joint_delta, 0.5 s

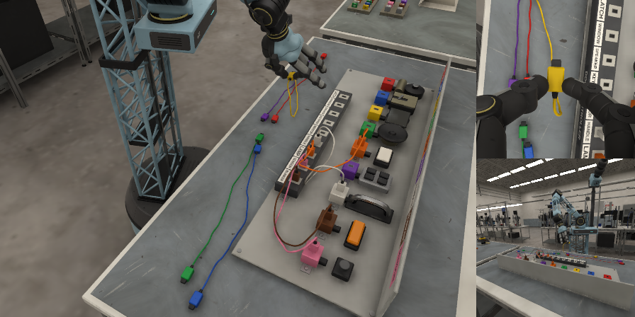R joints 90 39 63 130 -13 31 -9, 505 -192 191, 24 38 -89, 96 -25 15, 14, tips 0 -20 176, 30 95 176, 0 17 177, -30 108 170. Torso joints 634. Base. Camera 528 -1200 773, -13 71 -69, 98 18 0

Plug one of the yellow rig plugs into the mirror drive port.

R346602401453489375536486t500511496i500500500m500482493r500500500 B500500500
